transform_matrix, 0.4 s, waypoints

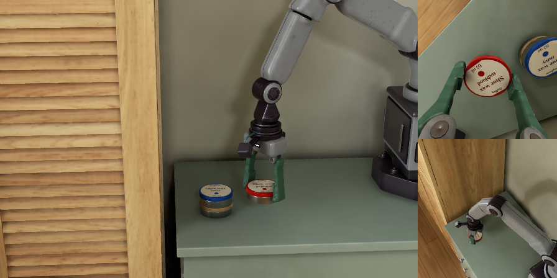R 411 180 78, 0 0 -100, 61 -79 0, 73. Camera 606 1522 709, -5 -93 -36, -100 6 0
matrix: 0.792 0.610 0.004 0.411 0.610 -0.792 -0.002 0.180 0.002 0.004 -1.000 0.078; gripper: 0.073

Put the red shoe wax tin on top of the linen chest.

matrix: 0.793 0.610 -0.004 0.396 0.610 -0.793 0.001 0.186 -0.002 -0.003 -1.000 0.029; gripper: 0.060
